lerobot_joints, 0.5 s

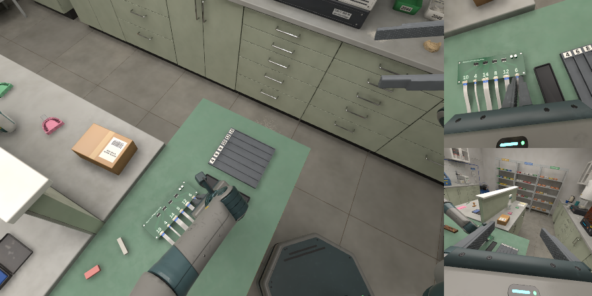R joints 51 11 -30 142 -131 88 23, 501 76 491, 47 84 -29, 88 -48 2, 128. L joints 24 76 -63 123 25 -69 -82, 447 502 22, 37 28 -89, 59 -81 -1, 6. Torso joints 863. Camera 217 501 816, 45 -15 -88, -27 -96 3
{"right_j1.pos": 50.8, "right_j2.pos": 10.9, "right_j3.pos": -30.3, "right_j4.pos": 141.6, "right_j5.pos": -130.5, "right_j6.pos": 87.9, "right_j7.pos": 22.9, "right_grip.pos": 100, "left_j1.pos": 23.8, "left_j2.pos": 75.6, "left_j3.pos": -63.4, "left_j4.pos": 123.2, "left_j5.pos": 25.5, "left_j6.pos": -68.9, "left_j7.pos": -81.6, "left_grip.pos": 5, "t1.pos": 863.3}

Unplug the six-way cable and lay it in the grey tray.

{"right_j1.pos": 50.8, "right_j2.pos": 10.9, "right_j3.pos": -30.4, "right_j4.pos": 141.6, "right_j5.pos": -130.5, "right_j6.pos": 87.9, "right_j7.pos": 22.9, "right_grip.pos": 100, "left_j1.pos": 22.8, "left_j2.pos": 76.3, "left_j3.pos": -63.7, "left_j4.pos": 126.3, "left_j5.pos": 24.2, "left_j6.pos": -70.6, "left_j7.pos": -79.6, "left_grip.pos": 0, "t1.pos": 863.4}
